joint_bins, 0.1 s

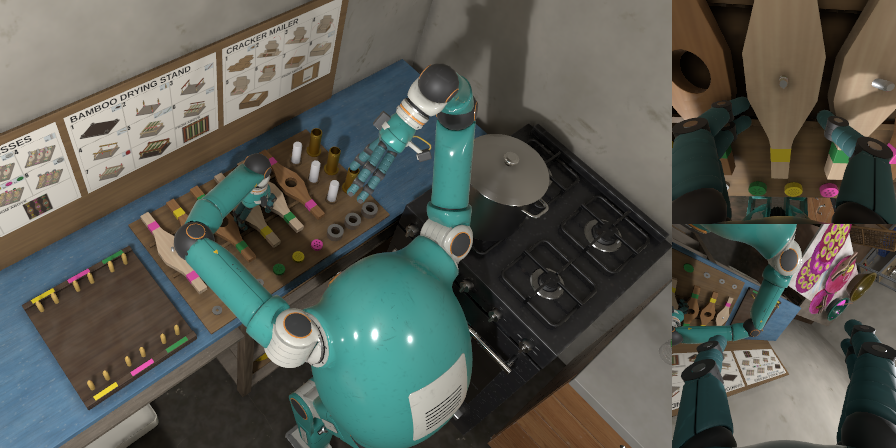R joints 169 53 -51 79 -37 93 154, 182 37 636, 0 67 -75, -64 58 51, 126, tips 0 -75 146, 12 74 147, -12 74 147. L joints 113 39 -83 84 -86 82 -19, 531 20 38, -1 0 -100, 3 -100 0, 74, tips 0 46 145, 12 -45 147, -12 -45 147. Torso joints 397. Base. Camera -300 628 1600, 36 -42 -83, -61 -78 13

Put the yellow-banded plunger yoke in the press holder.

128 128 128 128 128 128 128 255 128 128 128 128 128 128 128 128 128 128 125 128 119 128 129 122 152 128 128 128 128 128 128 128 128 128 128 128 128 128
